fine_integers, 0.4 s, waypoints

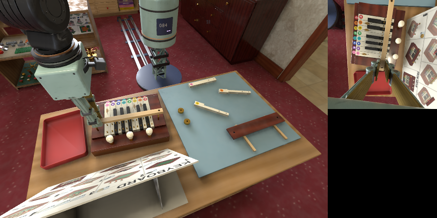R 890 -522 897, 0 0 -100, 99 -10 0, 17. Camera 1247 -414 1332, -58 23 -78, 33 94 2
88982,-52223,89668,23312,21033,67,1725

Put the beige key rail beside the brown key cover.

95079,-38316,91574,23068,21327,21,1005
